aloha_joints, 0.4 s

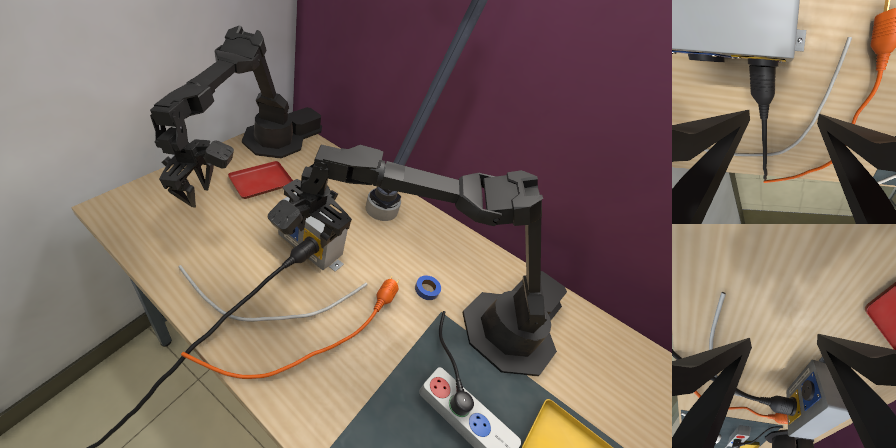R joints 30 28 64 11 90 -95, 465 -196 154, -12 15 -98, -82 -57 2, 60. L joints 54 26 63 1 88 61, 347 69 171, 1 -4 -100, -12 99 -4, 62. Camera 729 463 778, -53 -46 -72, -74 67 12
[0.944, 0.453, 1.107, 0.015, 1.544, 1.061, 0.94, 0.518, 0.493, 1.113, 0.187, 1.567, -1.657, 0.91]

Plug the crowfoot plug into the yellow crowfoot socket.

[0.948, 0.456, 1.085, -0.007, 1.579, 1.063, 0.94, 0.518, 0.493, 1.113, 0.187, 1.567, -1.657, 0.91]
